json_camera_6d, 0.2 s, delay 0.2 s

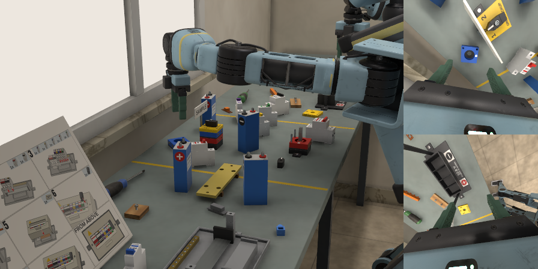R 543 -288 1990, 2 94 33, 80 19 -57, 73. L -70 -70 1677, 1 95 31, 28 29 -91, 80. Base. Camera 1470, -2 -94 -34
{"right": {"position": [0.543, -0.288, 1.990], "rotation": [0.602, -0.275, 0.750, 0.798, 0.188, -0.572], "gripper": 0.073}, "left": {"position": [-0.070, -0.070, 1.677], "rotation": [0.959, -0.098, 0.266, 0.284, 0.293, -0.913], "gripper": 0.080}, "base": [0.000, 0.000, 0.000]}

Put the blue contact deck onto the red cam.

{"right": {"position": [0.543, -0.288, 1.990], "rotation": [0.602, -0.275, 0.750, 0.798, 0.188, -0.572], "gripper": 0.073}, "left": {"position": [-0.072, -0.021, 1.693], "rotation": [0.919, -0.133, 0.370, 0.393, 0.282, -0.875], "gripper": 0.080}, "base": [0.000, 0.000, 0.000]}
